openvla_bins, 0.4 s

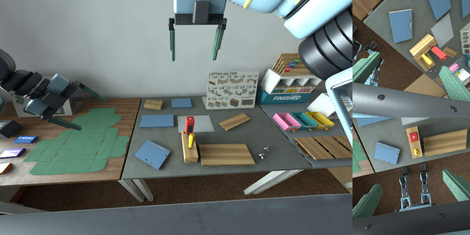R 51 -182 344, 0 71 70, 100 -4 4, 110. L -291 -15 394, 46 46 76, 62 -78 10, 110. Base. Head -3 45. Camera 1425, 0 -71 -70

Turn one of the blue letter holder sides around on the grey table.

128 128 128 128 128 128 255 128 128 128 128 128 128 255 138 179 128 128 128
